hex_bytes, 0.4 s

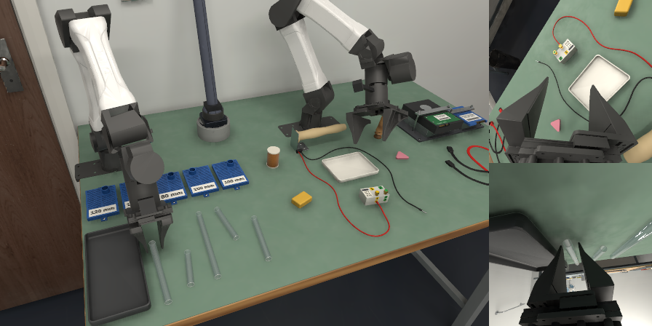R -178 604 513, 20 84 -50, 92 1 38, 28. L 324 515 793, 0 75 -67, -69 48 54, 75. Camera 618, 1 60 80, 100 -2 0

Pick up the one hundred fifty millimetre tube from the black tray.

8008018048037FB802F2D800800800800800800000
